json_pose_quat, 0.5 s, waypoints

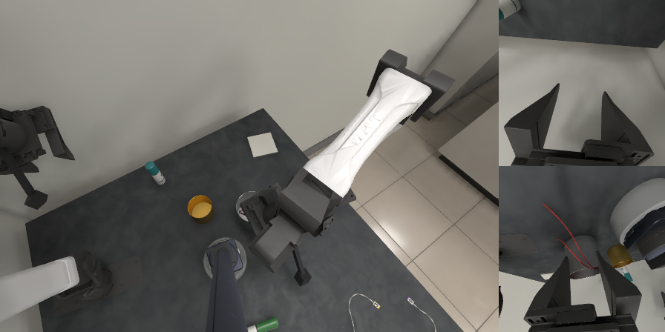R 32 -115 66, 48 21 -85, -24 97 10, 49. L 309 295 172, 46 -2 -89, -3 100 -4, 75. Camera -98 -24 628, 46 -18 -87, -36 -93 0
{"right": {"position": [0.032, -0.115, 0.066], "rotation": [0.261, -0.103, 0.956, 0.081], "gripper": 0.049}, "left": {"position": [0.309, 0.295, 0.172], "rotation": [0.236, -0.020, 0.971, -0.015], "gripper": 0.075}}

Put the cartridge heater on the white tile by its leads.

{"right": {"position": [0.033, -0.113, 0.065], "rotation": [0.262, -0.102, 0.956, 0.084], "gripper": 0.009}}
